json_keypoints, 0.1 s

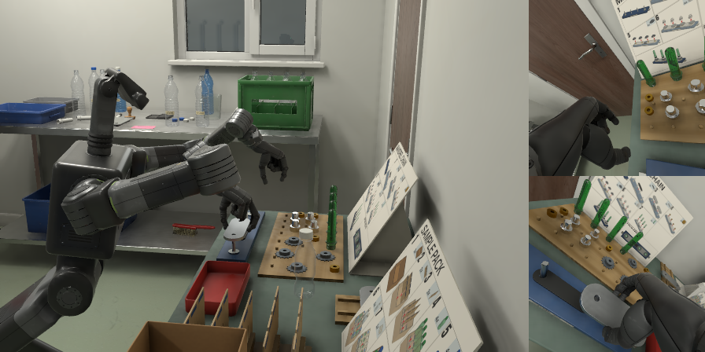R 426 -40 923, -1 -3 -100, 97 -24 0, 51, tips 15 13 124, 24 79 125, 6 78 125, -10 43 56, -22 42 51. L 565 228 978, 5 1 -100, -96 -26 -5, 27, tips 15 -18 125, 15 -76 125, 6 -43 75, -10 -40 66, -21 -39 59. Base. Camera 310 -1473 1475, 13 95 -27, 99 -13 1
{"right": {"points": [427.2, -36.4, 1042.6, 391.6, -31.4, 922.8, 460.5, -48.4, 922.6], "thumb": [14.9, 12.6, 124.1], "index": [24.0, 78.7, 125.2], "middle": [6.0, 78.4, 125.1], "ring": [-10.1, 43.5, 55.7], "little": [-22.1, 41.6, 50.5]}, "left": {"points": [559.7, 226.8, 1097.7, 542.5, 222.2, 976.7, 587.8, 234.4, 979.0], "thumb": [15.4, -17.6, 124.8], "index": [15.2, -75.8, 125.4], "middle": [6.3, -43.3, 74.5], "ring": [-9.6, -39.9, 66.1], "little": [-21.3, -39.0, 59.2]}, "base": [0.0, 0.0, 0.000]}

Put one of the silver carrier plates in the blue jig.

{"right": {"points": [427.3, -35.7, 1037.7, 399.0, -32.6, 917.8, 453.4, -46.0, 917.8], "thumb": [16.1, 30.9, 121.4], "index": [23.4, 69.7, 124.1], "middle": [5.7, 69.5, 123.1], "ring": [-10.2, 43.6, 55.6], "little": [-21.6, 41.6, 50.9]}, "left": {"points": [559.6, 227.0, 1097.7, 542.6, 222.4, 976.7, 587.8, 234.6, 978.9], "thumb": [15.2, -17.7, 124.8], "index": [15.2, -76.1, 124.6], "middle": [6.0, -43.4, 74.9], "ring": [-9.6, -40.0, 66.3], "little": [-21.1, -38.9, 59.6]}, "base": [0.1, -0.3, 0.000]}
